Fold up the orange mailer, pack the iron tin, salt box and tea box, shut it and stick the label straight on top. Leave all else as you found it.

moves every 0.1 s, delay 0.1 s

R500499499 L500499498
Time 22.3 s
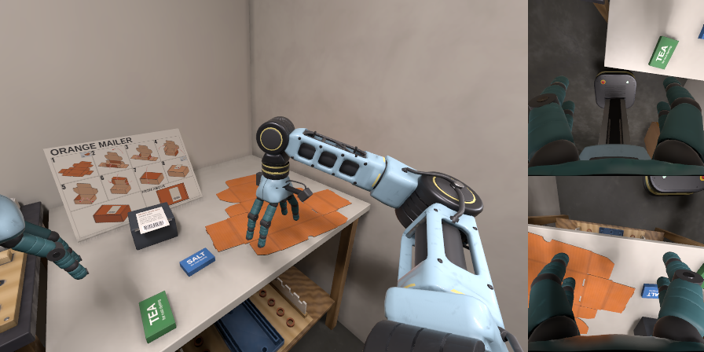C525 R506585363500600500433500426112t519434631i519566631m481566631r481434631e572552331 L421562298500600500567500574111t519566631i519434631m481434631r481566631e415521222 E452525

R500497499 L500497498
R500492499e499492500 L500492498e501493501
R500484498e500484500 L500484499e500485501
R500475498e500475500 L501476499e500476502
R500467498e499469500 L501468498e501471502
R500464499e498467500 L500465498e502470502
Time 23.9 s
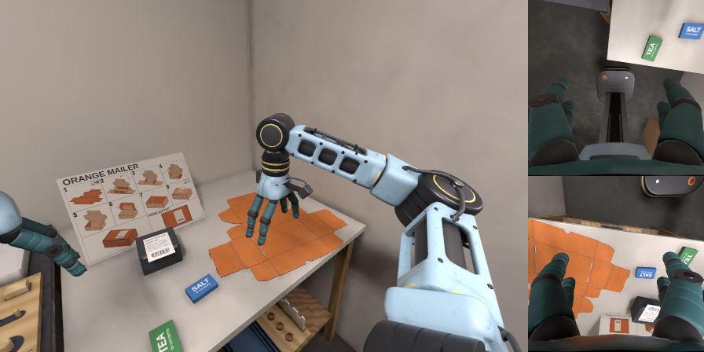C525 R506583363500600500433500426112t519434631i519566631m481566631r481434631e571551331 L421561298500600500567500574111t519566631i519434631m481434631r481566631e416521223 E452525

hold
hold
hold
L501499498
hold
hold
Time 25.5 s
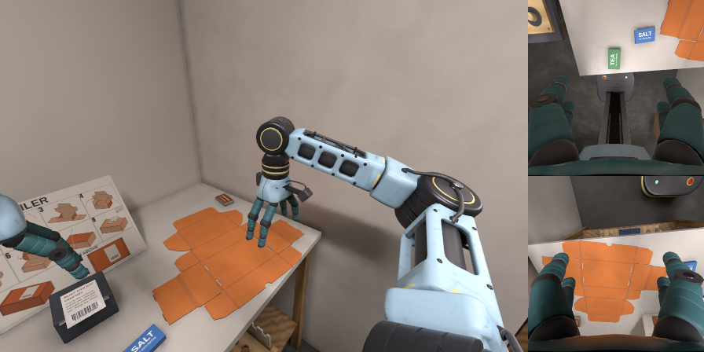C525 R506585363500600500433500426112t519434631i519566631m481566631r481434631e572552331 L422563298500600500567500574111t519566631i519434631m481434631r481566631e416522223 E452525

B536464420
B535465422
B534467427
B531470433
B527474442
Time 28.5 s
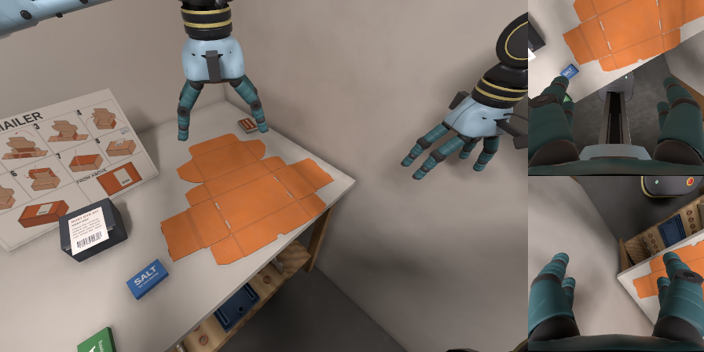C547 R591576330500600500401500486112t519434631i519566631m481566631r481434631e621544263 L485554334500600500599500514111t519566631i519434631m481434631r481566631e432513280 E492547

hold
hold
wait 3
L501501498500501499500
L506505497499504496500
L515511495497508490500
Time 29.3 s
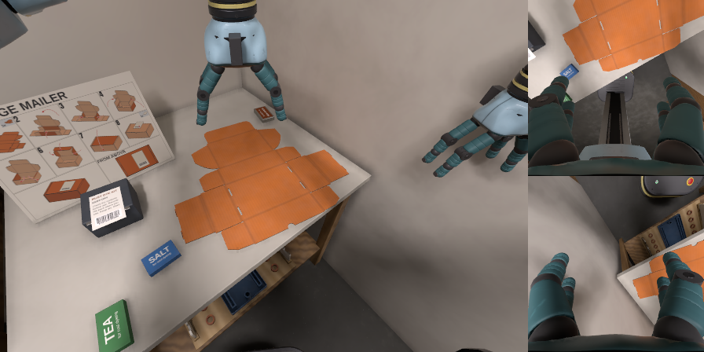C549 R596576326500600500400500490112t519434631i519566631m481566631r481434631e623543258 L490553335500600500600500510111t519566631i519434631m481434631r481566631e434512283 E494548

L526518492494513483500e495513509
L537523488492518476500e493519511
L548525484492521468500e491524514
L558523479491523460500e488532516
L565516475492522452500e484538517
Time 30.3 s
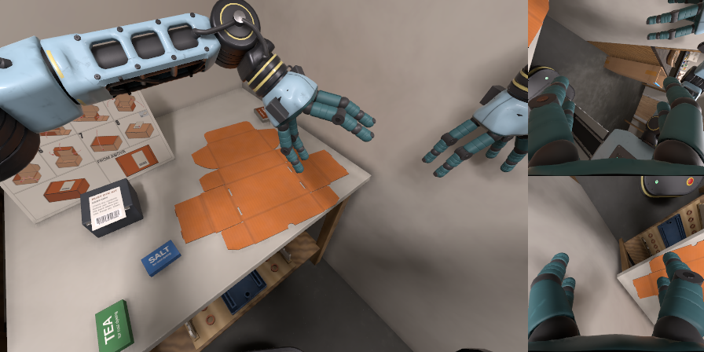C549 R596576326500600500400500490112t519434631i519566631m481566631r481434631e623543258 L529562322575559471554419477111t519566631i519434631m481434631r481566631e426534293 E494548

L516446534491465450500e474545498
L498436546486457459500e475532495
L480434552481453466500e476522493
L463440554477451471500e474517492
L447452553474450474500e475515490
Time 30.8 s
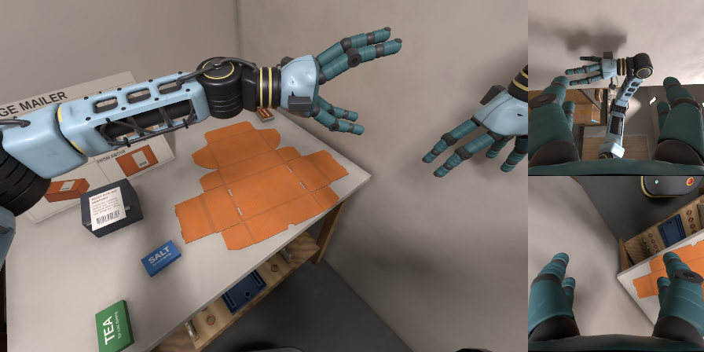C549 R596576326500600500400500490112t519434631i519566631m481566631r481434631e623543258 L538540335600496508496400497111t519566631i519434631m481434631r481566631e416550293 E494548

L434469548471450479500e476514489
L423485540469451482500e476513488
L415501529467452486500e477515487
L410517516466453491500e479511487
L407529501466454495500e479511486
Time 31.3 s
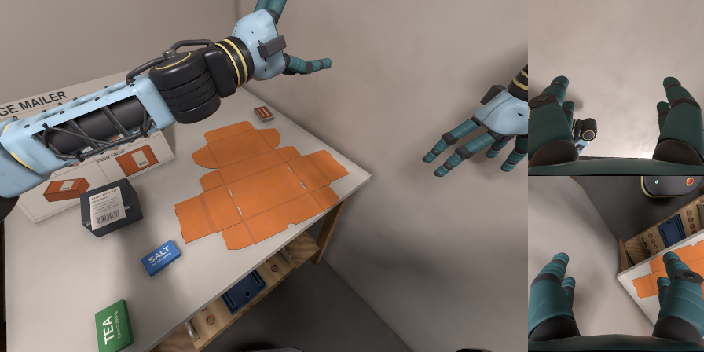C549 R596575326500600500400500490112t519434631i519566631m481566631r481434631e623543258 L513527355569487571462410520111t519566631i519434631m481434631r481566631e406554288 E494548

L406540486465456499500e481508486
L412554478461457497500e485509489
L435575484455459484500e501512499
L466590496453459471500e518515511
L492596504457459462500e531518518
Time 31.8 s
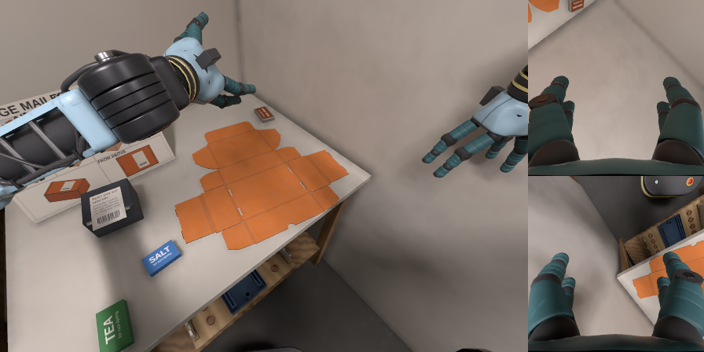C549 R596576326500600500400500490112t519434631i519566631m481566631r481434631e623543258 L478545353520527594439428533111t519566631i519434631m481434631r481566631e398559283 E494548

L506593504463458462500e534517519
L510586498469457466500e535517517
L509577492474458472500e533515514
L508568488478460478500e532514512
L507559486482463483500e528513509
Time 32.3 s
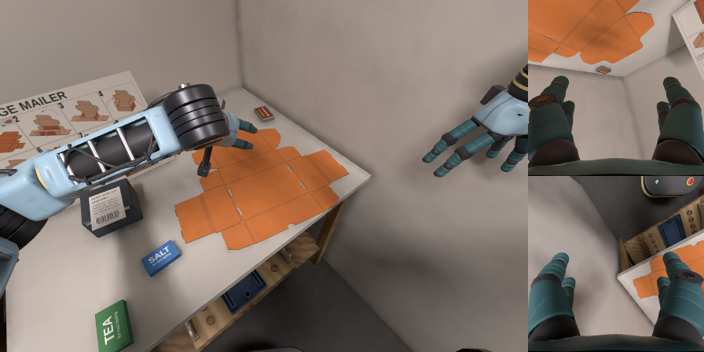C549 R596576326500600500400500490112t519434631i519566631m481566631r481434631e623543258 L477582353495568573402482510111t519566631i519434631m481434631r481566631e410565289 E494548

L506551486486467487500e525512507
L505542486490471490500e521510505
L503533487492476493500e518508504
L502525488494481495500e514505503
L501517491496486497500
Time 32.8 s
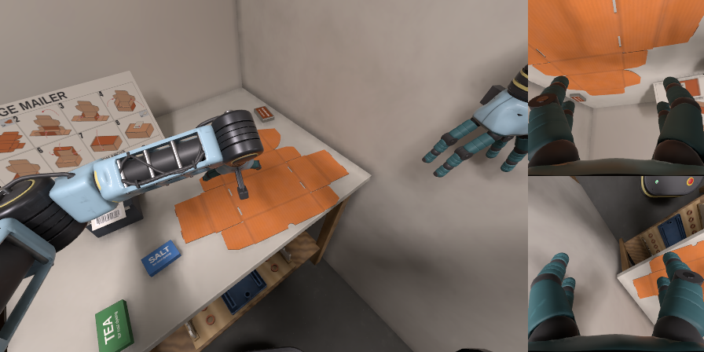C549 R596576326500600500400500490112t519434631i519566631m481566631r481434631e623543258 L479602348480582553406499467111t519566631i519434631m481434631r481566631e419570292 E494548

L501510494
L500504497499496499500
L499501498
hold
hold
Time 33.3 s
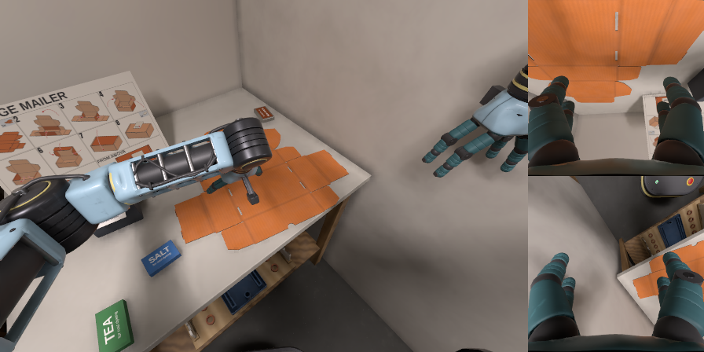C549 R596576326500600500400500490112t519434631i519566631m481566631r481434631e623543258 L480607346476585547411500455111t519566631i519434631m481434631r481566631e422571292 E494548

hold
hold
L499499498
L498499498
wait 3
R489505505503498500500 L499505499494500497500
R477513513507497501500 L499511500488500494500
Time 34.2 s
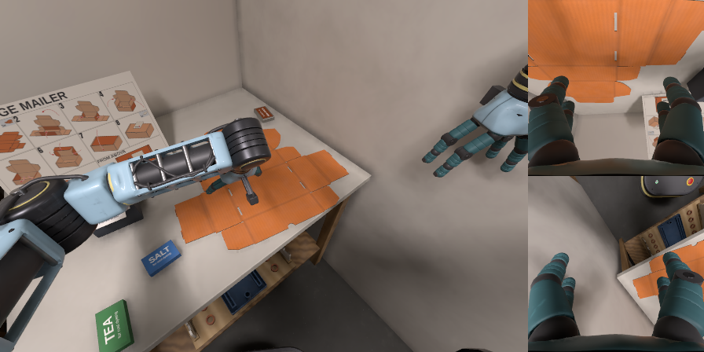C549 R596576326500600500400500490112t519434631i519566631m481566631r481434631e623543258 L479607346476585547410500455111t519566631i519434631m481434631r481566631e422571292 E494548

R462522522511494502500 L499522500485500492500
R452528529514493502500e495497515 L498531501485500492500
R446532532516492503500e493497519 L499544500490500494500
R443534534517491504500 L499551499
R442534534517491505500 L499541498
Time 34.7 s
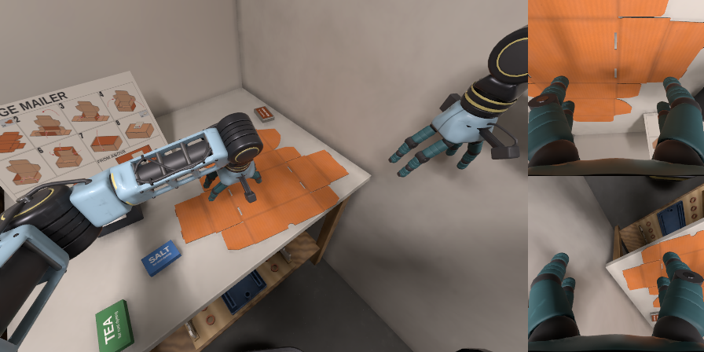C549 R583584335499599513401501483112t519434631i519566631m481566631r481434631e621542262 L479616346484593532411500455111t519566631i519434631m481434631r481566631e422575291 E494548

R441534534516490505500 L499524498
R441534534513491504500
R441534535510491503500
R441534536506491503500
R441534536504490502500e458495550
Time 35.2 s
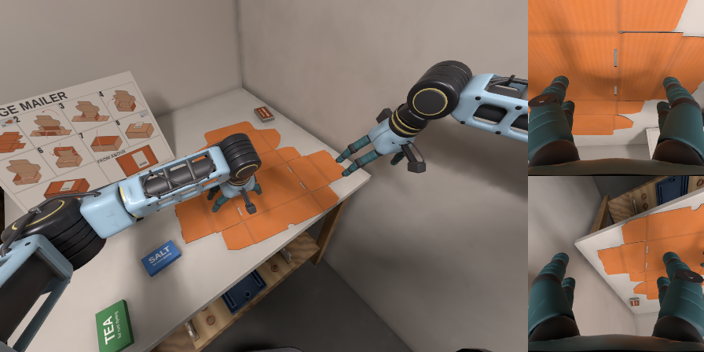C549 R560598350492595530404501472112t519434631i519566631m481566631r481434631e614538275 L479627346485594531411500455111t519566631i519434631m481434631r481566631e422579289 E494548

R441535536502490502500e452500550
R442535536502491501500e448505548
R444538535501492501500
R449541531502492501500
R463544522
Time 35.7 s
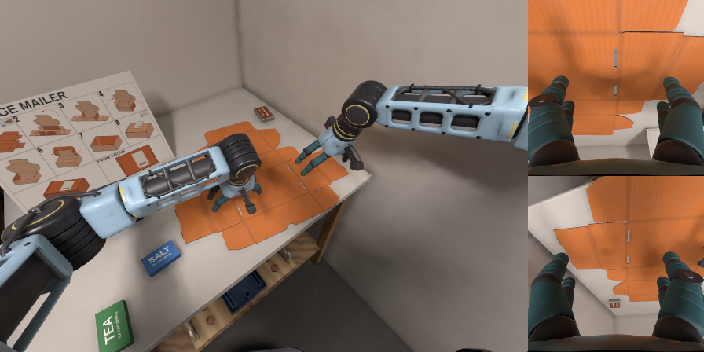C549 R538612364487594530408500460112t519434631i519566631m481566631r481434631e596538294 L479627346485594531410500455111t519566631i519434631m481434631r481566631e422579289 E494548

R478543511
R491531504
hold
R499507499
hold
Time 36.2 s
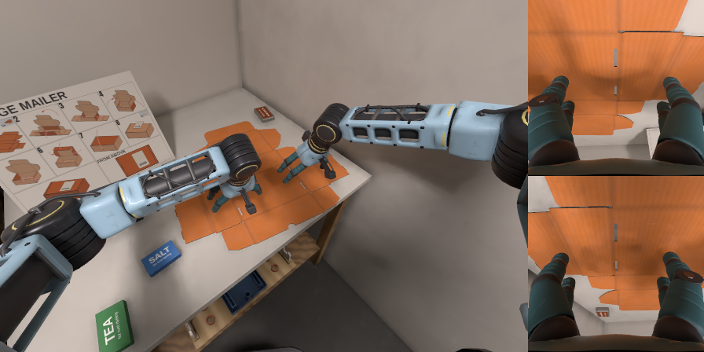C549 R529626370485594530410500456112t519434631i519566631m481566631r481434631e586546301 L479627345485594531410500455111t519566631i519434631m481434631r481566631e422579289 E494548

hold
hold
R500499499
hold
R500498498
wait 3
R499509498 L499510499
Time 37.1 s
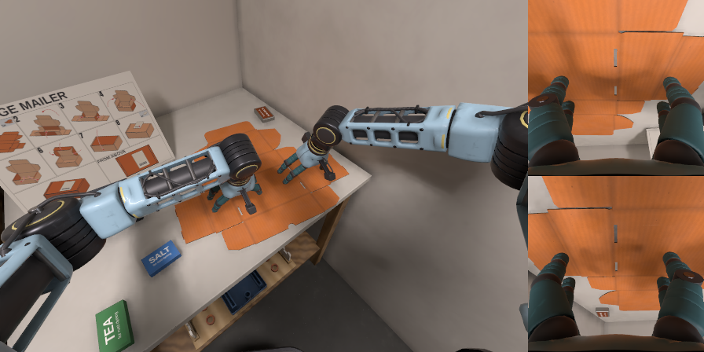C549 R529627370485594531410500456112t519434631i519566631m481566631r481434631e586546301 L479627345485594531410500455111t519566631i519434631m481434631r481566631e422579289 E494548

R499519498e493508504 L499520499
R499525498e491510505 L500526498
R500525499 L500525498
R500521499500499500500 L500521498
R501516497500500500500 L500516498
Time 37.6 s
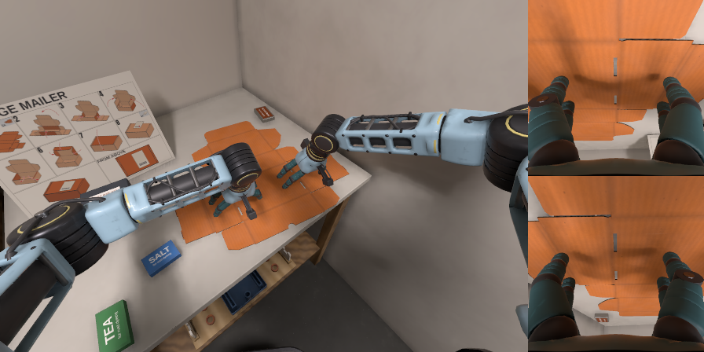C549 R529633370485594531410500456112t519434631i519566631m481566631r481434631e585548302 L480634345485594531410500455111t519566631i519434631m481434631r481566631e423582288 E494548

R505511490500501500500 L504510493500501500500
R510505482500503500500 L508505489500503500500
R515502476500505500500 L511503484500505500500
R517502473500505500500e524501488 L513502482500505500500
R519502473500506500500e524501487 L514502482500505500500
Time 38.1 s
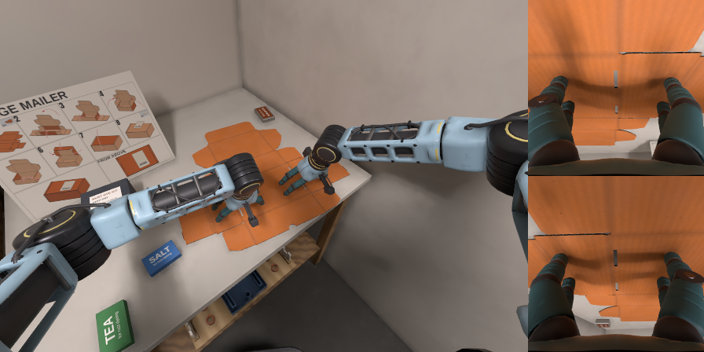C549 R531637366485594531410500457112t518433631i519567631m481566631r481434631e588549302 L482637343485594531409500458111t518567631i519433631m481434631r481566631e424584287 E494548

R518499474499505500500e524500486 L513500483500505500500t501498501i500502501
R513489480499504500500i500498501e519497488 L510490487
R507477489t501507501i500492501m500494500r500506500e513492491 L505477493t501492501i500508501m500506500r500494500
R499464499t500513500i500487500m500488500r500512500e507487494 L499464501t500487500i500513500m500512500r500488500
R494459506499501500500i500488500m500489500r500511500e499485499 L493459507500500499500t500489500i500511500m500512500r500488500
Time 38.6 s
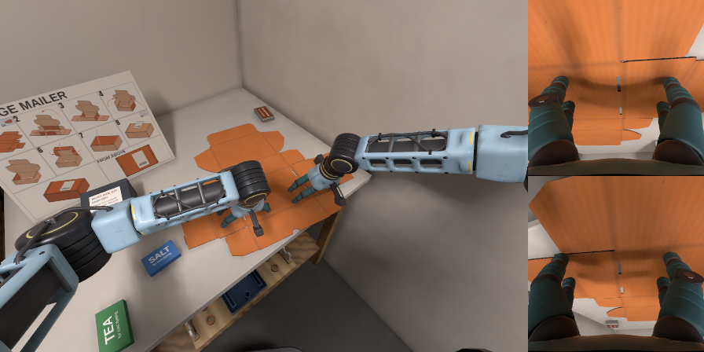C549 R537635358487594532407500463112t519435631i519565631m481564631r481436631e596548296 L486635338487594532407500463111t519564632i519435631m481435631r481565631e423584287 E494548

R494466511497505503500t500510499i500489499m500489499r500511499 L493467510500496495500t500490499i500510499m500511499r500489499
R498478514494511508500t500511500i500489500m500489500r500511500 L495479511500490490500t500489500i500511500m500511500r500489500
R503488516490517513500t500512500i500489500m500489500r500511500 L497488513500483484500t500489500i500511500m500511500r500489500
R507493519487522517500t500512500i500488500m500488500r500512500 L499491515501478479500t500488500i500512500m500512500r500488500
R508493521487526520500t500512500i500489500m500489500r500511500 L499492517503475475500t500489500i500511500m500512500r500489500
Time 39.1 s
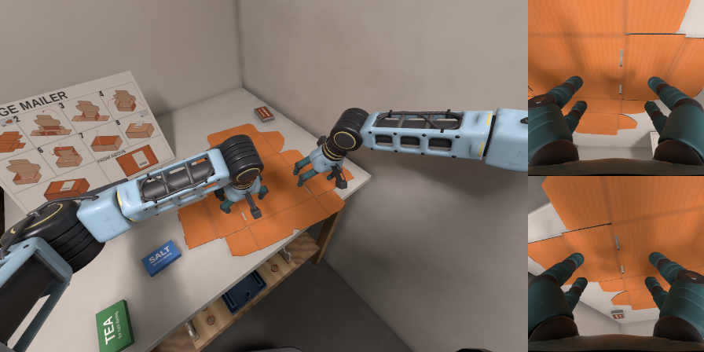C549 R536624362484595528404492472075t518455631i519547631m481547631r481453631e596545296 L484624342493595531411508455076t519545631i519453631m481453631r481547631e422581288 E494548

R508493522488527522500t500512500i500488500m500489500r500511500 L498493517505474474500t500488500i500511500m500512500r500488500
R508493521490527524500t500512500i500488500m500488500r500512500 L498493517507474474500t500488500i500512500m500512500r500488500e485512488
R509494521491527524500t500512500i500488500m500488500r500512500 L499493516508474475500t500488500i500512500m500512500r500488500
R510494521493529523500t500512500i500488500m500488500r500512500 L500493517509472477500t500487500i500512500m500512500r500488500
R510494522495531520500t500511500i500487500m500487500r500513500e505508497 L500492518509470480500t500489500i500513500m500513500r500487500
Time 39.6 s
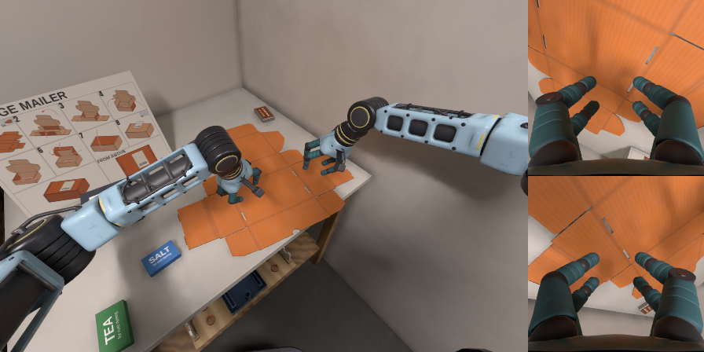C549 R539621370465591521408462510039t518474631i519529631m481530631r481470631e598551295 L485621349513592538439537430040t519526631i519470631m481471631r481529631e416585284 E494548

R509493523498533515500t500505500i500492500m500492500r500511500e502500498 L500492519508468485500t500494500i500511500m500508500r500492500
R508492523500535510500t500503500i500494500m500494500r500506500e499493501 L501492519507466490500t500497500i500506500m500506500r500494500
R507492523501535505500t500506498i500492497m500492497r500508497e495488503 L502492520505465495500t500494498i500507497m500508497r500492497
R507492522501535502500t500515494i500479491m500479491r500520491e490485507 L503492520503464498500t500486494i500519491m500520491r500480491
R507492522501535501500t500499500i500499500m500499500r500501500 L503491520501464499500t500501500i500501500m500501500r500499500
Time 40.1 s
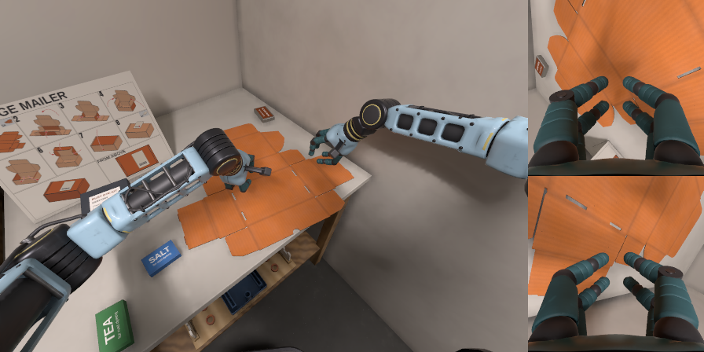C549 R542619380459584536431446549015t518485631i519516631m481517631r481484631e598550295 L485618357511585552482553417015t519515631i519484631m481484631r481516631e419589283 E494548

R506494523501535500500r500495502 L502492520501465500500
R508501527501534500500t500493503 L497500521501466501500t500507503m500492504
R509510530500531500500 L491509521501469501500
R510520530500522500500r500498501 L485520518501478501500
R509526526 L481526514
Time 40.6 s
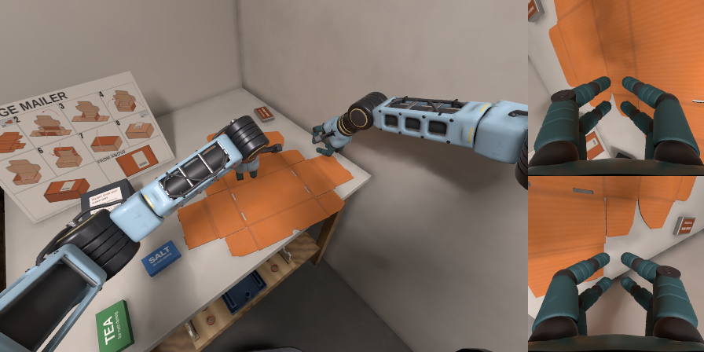C549 R546619391479584550461446574013t518485631i519514631m481515631r481486630e591546299 L484617366486584552522554419013t519515631i519485631m481486631r481514631e435586288 E494548

R506521516501505499500 L484521508
R503513507
R501505501
L499500498500500500500
hold
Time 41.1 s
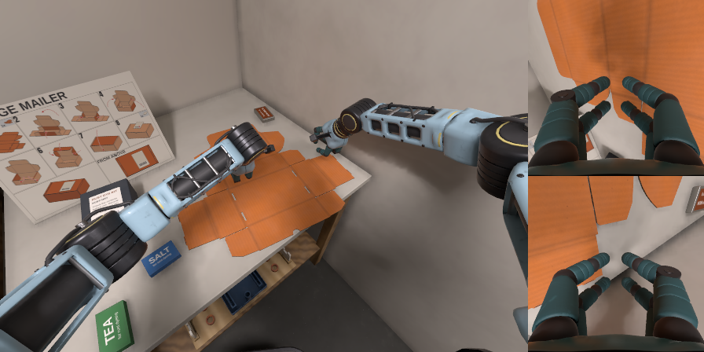C549 R549626398485584552470446578014t518485631i519515631m481515631r481485631e585552302 L479624370480584551531555422014t519515631i519485631m481485631r481515631e436587287 E494548

hold
hold
hold
R498499498
hold
L499500499
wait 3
